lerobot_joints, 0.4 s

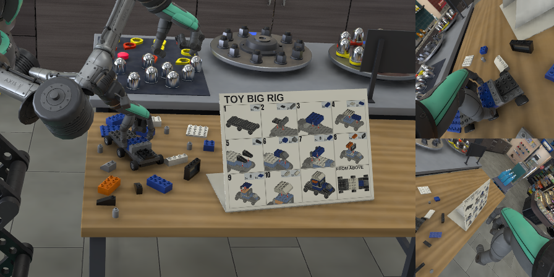R joints 79 39 -42 108 63 -101 35, 498 -131 417, 0 0 -100, 96 29 0, 36, tips 15 12 112, 15 82 114, 6 43 74, -10 40 66, -21 39 59. L joints 12 27 -36 117 -6 -91 66, 429 150 48, 0 -2 -100, -90 -44 1, 38, tips 16 -10 124, 15 -82 125, 7 -45 63, -10 -43 56, -22 -42 51. Torso joints 302. Base. Camera 344 -1588 969, 14 88 -46, 99 -12 8
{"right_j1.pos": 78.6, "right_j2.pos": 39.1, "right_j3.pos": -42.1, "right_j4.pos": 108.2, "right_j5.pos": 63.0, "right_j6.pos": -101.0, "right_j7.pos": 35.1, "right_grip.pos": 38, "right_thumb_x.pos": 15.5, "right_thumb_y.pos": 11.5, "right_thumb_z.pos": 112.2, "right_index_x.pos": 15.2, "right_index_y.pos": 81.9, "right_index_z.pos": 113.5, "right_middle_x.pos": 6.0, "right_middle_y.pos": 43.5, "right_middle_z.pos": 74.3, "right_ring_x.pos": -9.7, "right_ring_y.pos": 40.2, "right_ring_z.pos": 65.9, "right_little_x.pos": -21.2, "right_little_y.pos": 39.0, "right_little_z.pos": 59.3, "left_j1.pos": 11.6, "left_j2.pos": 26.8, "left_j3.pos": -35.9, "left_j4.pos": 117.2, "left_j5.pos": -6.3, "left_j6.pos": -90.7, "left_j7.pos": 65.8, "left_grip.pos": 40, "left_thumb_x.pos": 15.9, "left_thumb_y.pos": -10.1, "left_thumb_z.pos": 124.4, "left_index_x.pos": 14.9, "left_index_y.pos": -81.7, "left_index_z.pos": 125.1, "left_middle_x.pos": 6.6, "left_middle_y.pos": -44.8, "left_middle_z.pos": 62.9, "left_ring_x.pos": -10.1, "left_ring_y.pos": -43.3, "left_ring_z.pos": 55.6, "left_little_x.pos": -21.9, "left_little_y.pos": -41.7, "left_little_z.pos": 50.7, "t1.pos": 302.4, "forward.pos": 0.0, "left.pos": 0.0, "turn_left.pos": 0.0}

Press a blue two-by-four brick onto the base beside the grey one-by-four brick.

{"right_j1.pos": 78.9, "right_j2.pos": 38.7, "right_j3.pos": -42.3, "right_j4.pos": 107.5, "right_j5.pos": 62.9, "right_j6.pos": -100.9, "right_j7.pos": 34.8, "right_grip.pos": 38, "right_thumb_x.pos": 15.4, "right_thumb_y.pos": 11.5, "right_thumb_z.pos": 112.2, "right_index_x.pos": 15.3, "right_index_y.pos": 82.5, "right_index_z.pos": 113.2, "right_middle_x.pos": 6.1, "right_middle_y.pos": 43.5, "right_middle_z.pos": 74.4, "right_ring_x.pos": -9.8, "right_ring_y.pos": 40.6, "right_ring_z.pos": 65.7, "right_little_x.pos": -20.8, "right_little_y.pos": 38.6, "right_little_z.pos": 58.8, "left_j1.pos": 11.3, "left_j2.pos": 26.9, "left_j3.pos": -35.7, "left_j4.pos": 115.1, "left_j5.pos": -5.1, "left_j6.pos": -89.1, "left_j7.pos": 65.4, "left_grip.pos": 24, "left_thumb_x.pos": 19.0, "left_thumb_y.pos": -51.1, "left_thumb_z.pos": 114.2, "left_index_x.pos": 20.0, "left_index_y.pos": -42.3, "left_index_z.pos": 114.2, "left_middle_x.pos": 6.6, "left_middle_y.pos": -44.3, "left_middle_z.pos": 63.2, "left_ring_x.pos": -10.2, "left_ring_y.pos": -43.6, "left_ring_z.pos": 55.4, "left_little_x.pos": -21.5, "left_little_y.pos": -41.7, "left_little_z.pos": 50.7, "t1.pos": 301.7, "forward.pos": 0.1, "left.pos": 0.1, "turn_left.pos": 0.0}
